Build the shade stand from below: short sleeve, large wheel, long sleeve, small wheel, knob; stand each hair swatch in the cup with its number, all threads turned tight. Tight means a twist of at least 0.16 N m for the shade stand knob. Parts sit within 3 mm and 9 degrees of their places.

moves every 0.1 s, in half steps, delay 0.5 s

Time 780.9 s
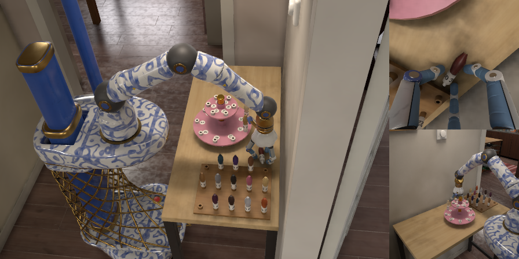C547 R540813499500600500600500499040t500472647i525514647m476514647e476701507

Ri495497500m506495499
Ri494496499m506495499
Ri494496499m501498499
Ri494496499
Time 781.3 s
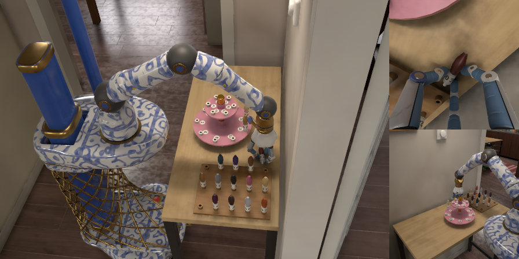C547 R540813499500600500600500499027t500479647i519511647m482511648e476701507

hold
Rt500502499i495496499
Ri495496499
Ri495496499
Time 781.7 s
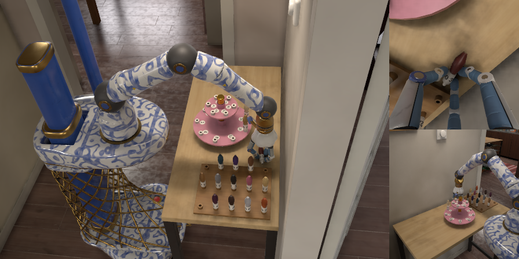C547 R540813499500600500600500499020t500478647i514509647m487509648e476701507

Ri498498499m502499499
Rt500506498i495495496m506496497
Rt500509497i491493494m510494495
Rm507495496
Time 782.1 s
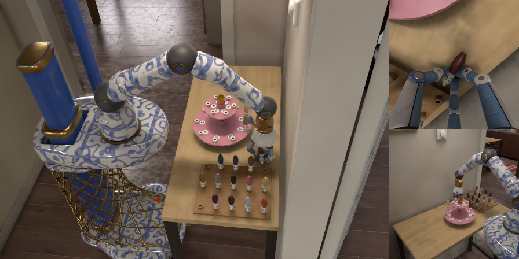C547 R540813499500600500600500499018t500477647i510507647m486509647e476701507

Rt500509496i493493495m504497498
Ri494492496m502497499
Ri495492496
hold
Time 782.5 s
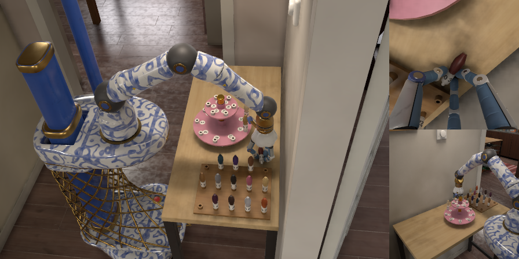C547 R540813499500600500600500499016t500477647i508506647m488507646e476701507

hold
Ri495491495m502496498
hold
hold
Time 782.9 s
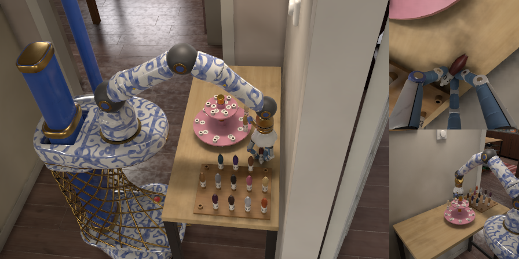C547 R540813499500600500600500499012t500477647i506506646m491506645e476701507

R500486500i496491496
R501470499
R499448499500498500500i497491496m501497499
R499434499500496500500
R500420500500496500500
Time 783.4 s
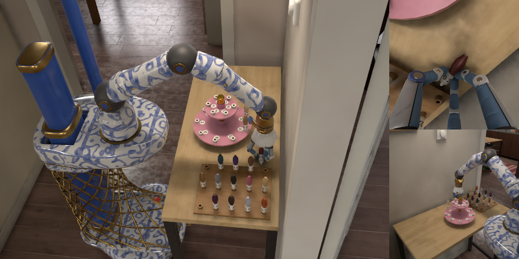C547 R540813499500600500600500499012t500477647i506506646m491506645e476701507

R501412501500496500500
R500410500500494500500
R500410500500494500500
R500412503500494503500i496491496m500497500
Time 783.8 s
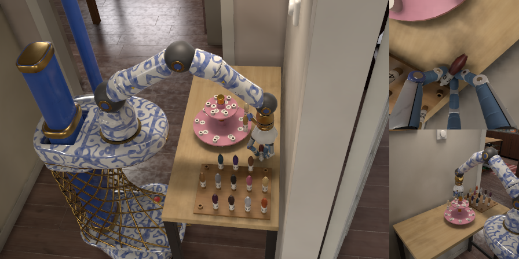C547 R540808499500600500600500499012t500477647i506505646m491506645e474698507

R502418513500494503500
R503442535500494500500
R504468561500494500500
R507488579500494500500
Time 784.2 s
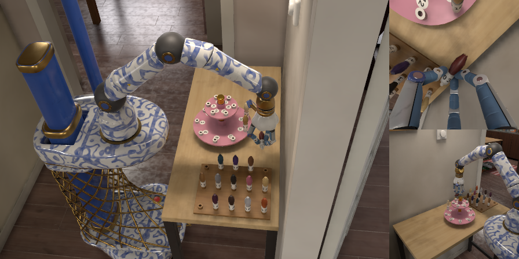C547 R540790499501600500600499503012t500477647i506505646m491506645e467691508

R509496589500494500500
R507500590501494501500
R507500590501494501500
R507502590500494500500
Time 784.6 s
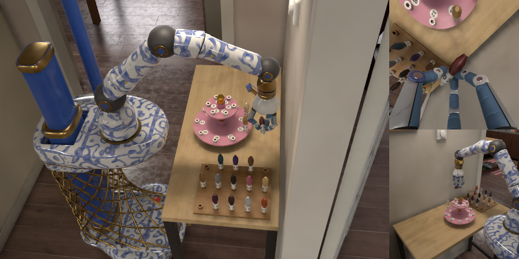C547 R540773502500600500600500507012t500477647i506505646m490506646e463686510

R507500590500494500500
R507500590500494500500
R507500590501494499500
R506504589501494499500
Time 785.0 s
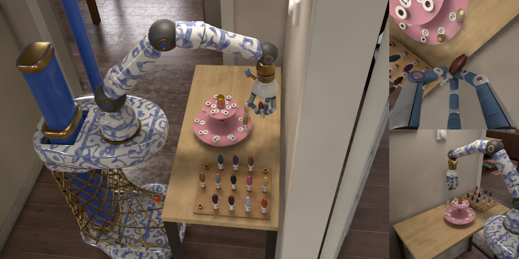C547 R541772520500600500599500511012t500477647i506505646m490506646e464686517

R507510582503494500500
R506530559501496501500
R503550535
R501560514
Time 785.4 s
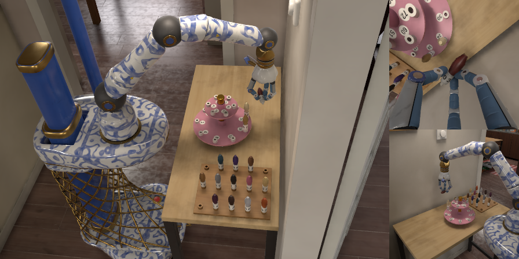C547 R543772539500600499599500516012t500477647i506505646m490506646e466688525

R500564503
R499566499
R499566499
R499564499
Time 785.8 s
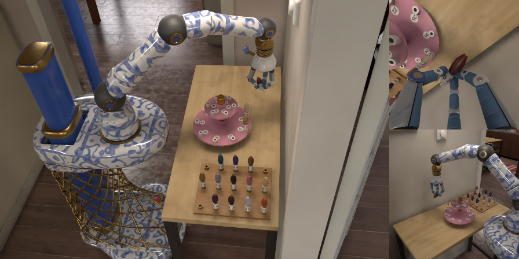C547 R544775555499600500598501520012t500477647i506505646m490506646e469692532

R500564500
R500566500
R499564499
R499552499
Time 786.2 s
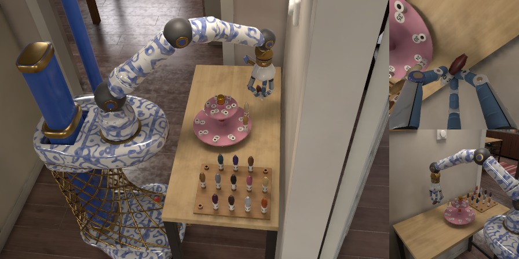C547 R544789557499600500598501520012t500477647i506505646m490506646e473696534

R500538500
R500526500
R500518500
R500510500
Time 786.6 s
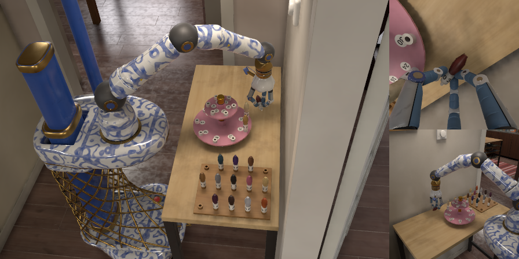C547 R544802557499600500598501520012t500477647i506505646m490506646e477702535

R500506500t500508497i497495497m500497499
R500504500t500503499i499498499m500499500
Rt500499500i501500500m499500500
Rt500499500i501500500m499501500
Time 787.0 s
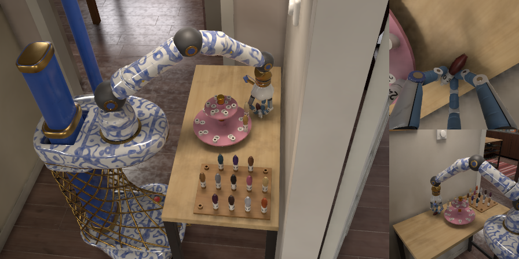C547 R544812557499600500598501520012t500477647i506505646m490506646e479706535

Rt500498500i502500500m498501500
Rt500498500i503501500m497501500
Rt500495499i508503500m493504500
Rt500490499i517509500m487507501
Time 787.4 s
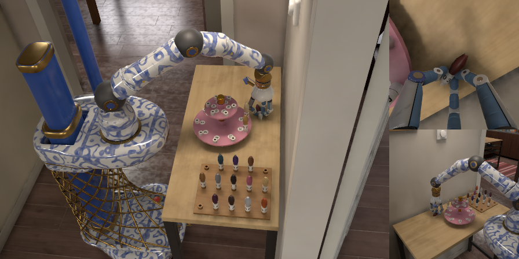C547 R544813557500600500598500520013t500477647i506506646m490506646e480707535

Ri517509500m486508501
Rt500496500
Rt500501500
Rt500504500
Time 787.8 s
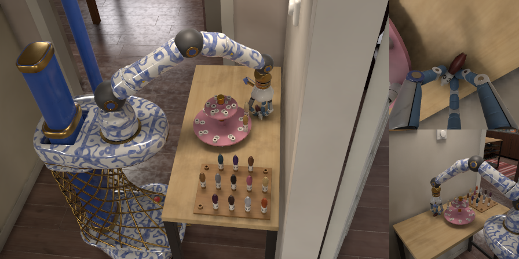C547 R544814557500600500598500520017t500474647i508506646m489507646e480707535

hold
hold
hold
R500490500
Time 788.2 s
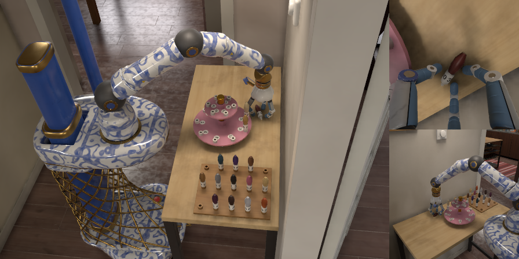C547 R544814557500600500598500520046t500465646i524515646m475514646e480707535

R500478500
R500460500
R500450500
R500454500
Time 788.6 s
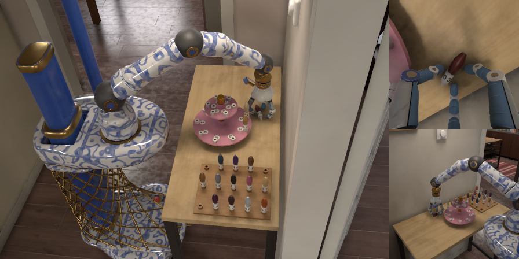C547 R544813557500600500598500520047t500468646i527516646m473516647e480707535

R499470499
R500486500
R500494500
hold
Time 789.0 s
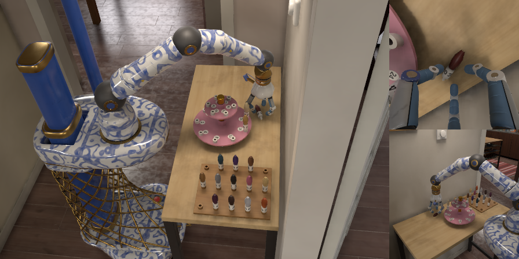C547 R544808557500600500598500520047t500468646i527516646m473516647e479705535

hold
hold
R500488500
R500476500
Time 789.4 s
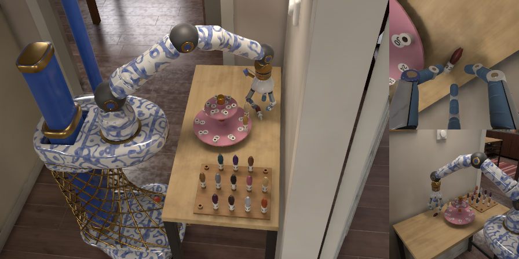C547 R544802557500600500598500520047t500468646i527516646m473516647e477702535

R500472500499496499500
R500476500496492499500t500502500i499499500m502499500
R499484501490482499500t500501500
R499490501484472499500t500505499i494496499m506496498
R500492503482468500500t500503500i498498500m502499500
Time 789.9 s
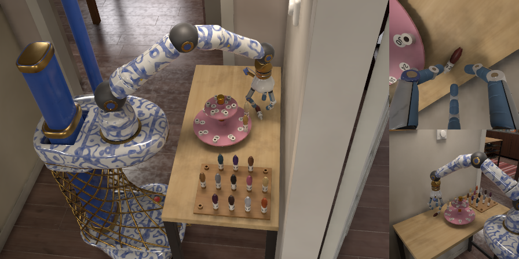C547 R544801557500600500598500520047t500468646i527516646m473516647e476701535

R500494503483468501500t500503499i497498499m503498499
R499496504483468501500t500500501i500500501m499501501
R497498503482468502500t500501500i498499500m502499500
R497498506482468502500t500500501i501500501m499501501
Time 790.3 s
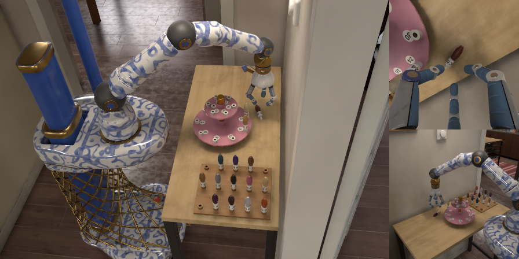C547 R544796557501600495596501529044t500470646i526515646m475515646e475699535

R498498509483468504500
R496498510482468505500
R496498510482470505500m499500500
R496498510482470508500
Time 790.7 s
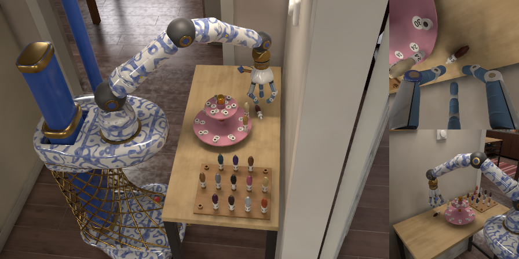C547 R544795557503599483586506550038t500473646i523513646m477513646e474700540

R495500512482470508500
R494500513481470509500
R495500514481470509500
R495500514482470511500
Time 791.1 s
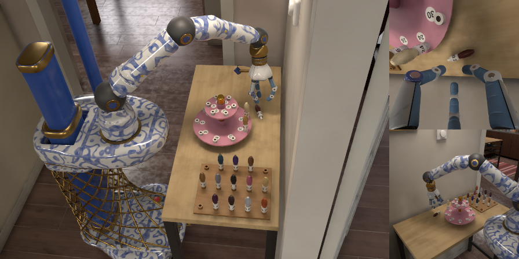C547 R544795559505596471572516567038t500473647i523513647m477514647e474701544

R495502514482470511500
R495502512481472512500
R496502510481472512500
R496504510479472514500
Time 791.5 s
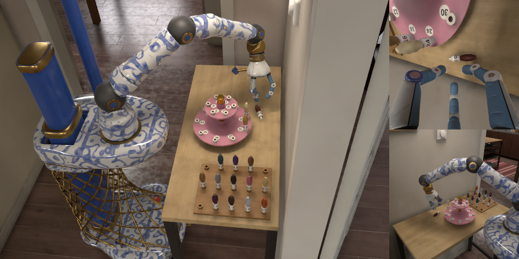C547 R543794561506591460554530578038t500473647i524513647m476514647e474704550

R496502510479472514500
R496504507480474517500
R496504507480474517500
R496506507480474517500
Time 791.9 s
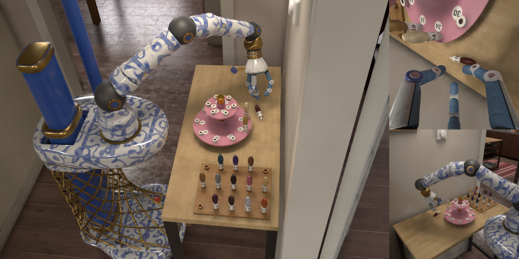C547 R542794563508586450534545583038t500473647i524513647m476514647e474708555

R498506509481476518500
R497508506484480515500
R497512506486484512500
R496524507492492506500
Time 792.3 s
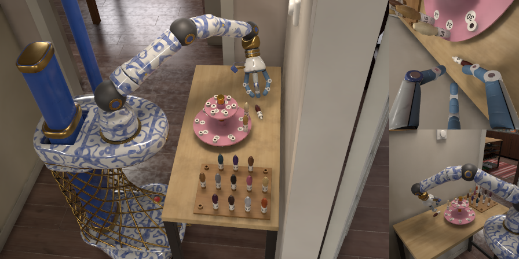C547 R541795565510579439511560580038t500473647i524513647m476514647e474713560

R496542507
R499542504
R500532503
R499518501
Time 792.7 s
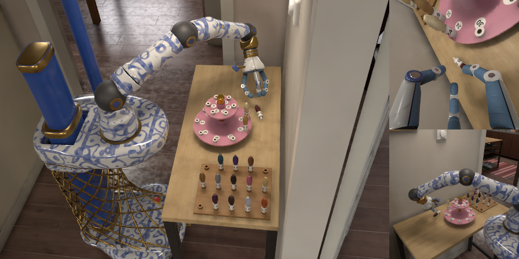C547 R541796566512572431491569571038t500473647i524513647m476514647e474718564

hold
hold
hold
R500506494501498501500
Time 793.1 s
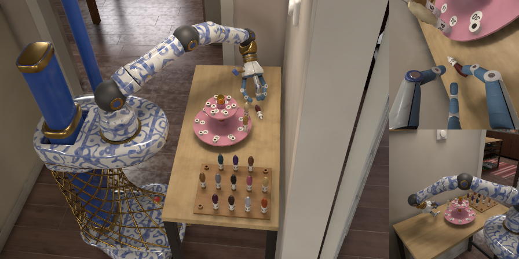C547 R541803568512570430489571569038t500473647i524513647m476514647e475724567

R501512487
R499518483503498500500
R499520483503498500500
R499518486503498500500
R501514490
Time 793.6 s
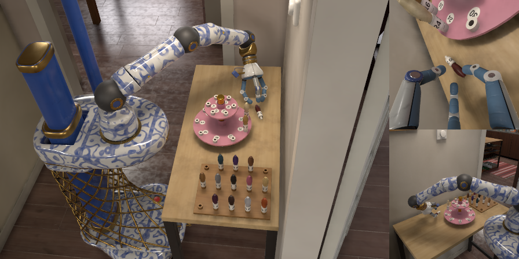C547 R540805568512570430489571569038t500473647i524513647m476514647e475726567

R503512494
R501512496t500503500i497499500m502499500
R500508497t500506500i495498500m504498500
R499506499m504498500
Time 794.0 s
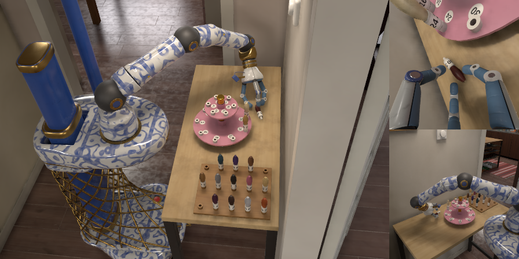C547 R540809565513572431487570570038t500473647i524513647m476514647e476724566

Rt500506500i496498500m504499500
R500504500t500506499i496499500m504499500
Rt500506500i496499501m504499501
Rt500505500i496499501m504499501
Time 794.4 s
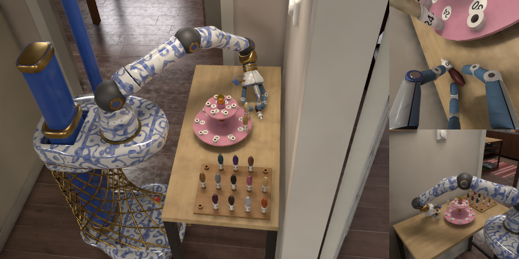C547 R541811563513572432487569571037t500474647i523513647m477513646e476725565

R500502500t500505500i496499500m504499500
Rt500501500i498500500m502501500
Rt500504498i494498497m506498497
Rt500507496i491496495m509496495
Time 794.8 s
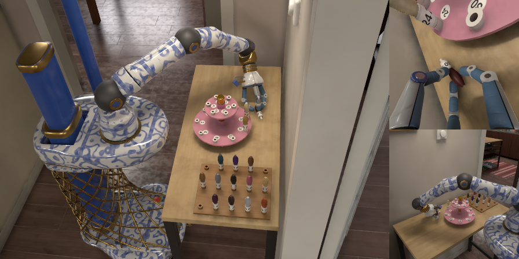C547 R541812563513572432487569571024t500482647i518509646m481509646e476725565

Rt500508496i489495495m510496495
R500496500i489495495m511496495
R500490500e504496493
R500486500m511495495
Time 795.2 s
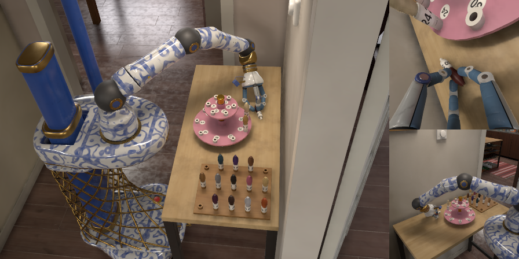C547 R541812563513572432487569571017t500485647i515507647m484508647e476726565

R501482499
R500478500i489496494
R500476500
R500470500
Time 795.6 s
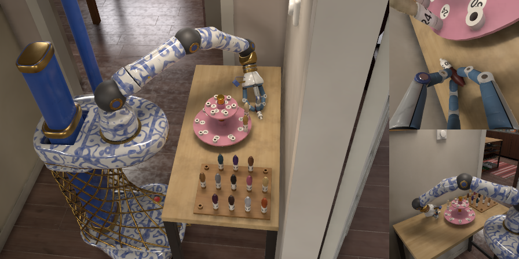C547 R541812563513572432487569571015t500487646i514507646m485507646e476726565

R500466500i489496495
R499468499
R500474500
R500486500
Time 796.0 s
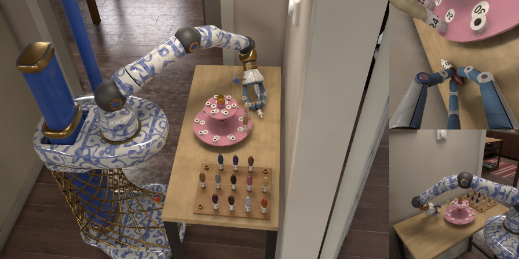C547 R541809563513572432487569571014t500488646i514507646m485507646e476723564

hold
hold
R500486500
R500474500499500499500
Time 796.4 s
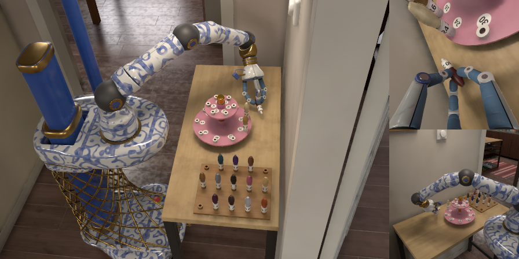C547 R541802563513572432487569571014t500488646i514507646m485507646e475719563

R500468500500506494500
R501470499502514489500
R501474499505522483500i488497495
R500474500505526480500
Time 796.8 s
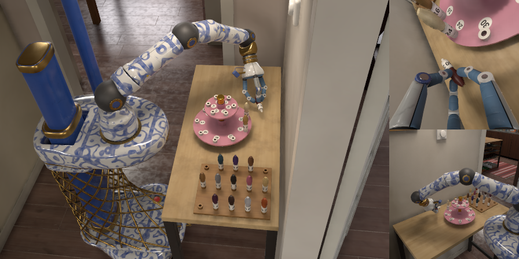C547 R541801563513572432487569571014t500488646i514507646m485507646e475718563

R500474500505530477500
R500476500505530477500m512495494
R501476499505530477500
R500476500505530477500
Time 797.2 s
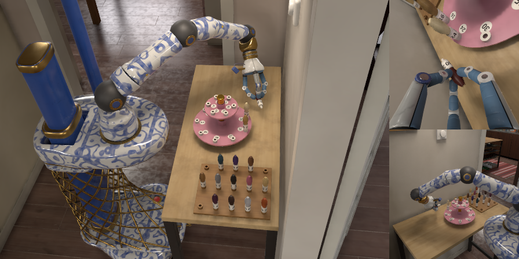C547 R541795563513572432493569572014t500488646i514507646m485507646e474716562

R500476500505530477500
R500476500505530477500
R500474500503530479500
R501474499503530479500
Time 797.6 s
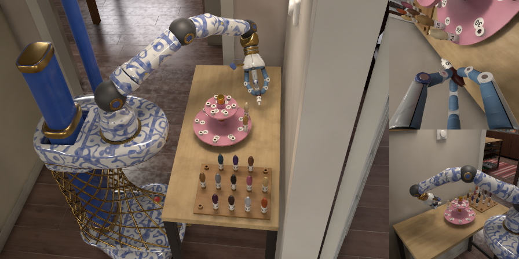C547 R541790563510572432519566573014t500488646i514507646m484507646e473714563

R501476499503530479500m512496494
R501476499503530479500
R499476499503530479500
R500476500502530477500
